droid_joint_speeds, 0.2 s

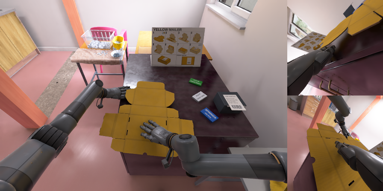R joints 33 64 -86 127 -9 -41 75, 406 -56 858, 10 10 -99, 79 59 15, 27, tips 58 103 74, 33 143 97, 6 150 105, -22 144 97. L joints 43 24 -24 48 84 -49 -73, 720 161 825, 26 -18 -95, -45 85 -29, 28, tips 58 -103 74, 33 -142 96, 6 -153 102, -22 -144 98. Torso joints 720. Base. Head 0 46. Camera 132 0 1476, 70 0 -72, 0 -100 0

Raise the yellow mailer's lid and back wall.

[-0.15, -0.20, 0.05, -0.37, -0.22, 0.18, 0.04, 0.72, 0.000, 0.000, 0.000, 0.000, 0.000, 0.000, 0.000, 0.000, 0.000, 0.000, 0.000, 0.000, 0.03, -0.01, 0.01, -0.06, 0.02, 0.00, -0.03, 0.71, 0.000, 0.000, 0.000, 0.000, 0.000, 0.000, 0.000, 0.000, 0.000, 0.000, 0.000, 0.000, 0.000, 0.000, 0.000, 0.00, 0.00, 0.00]
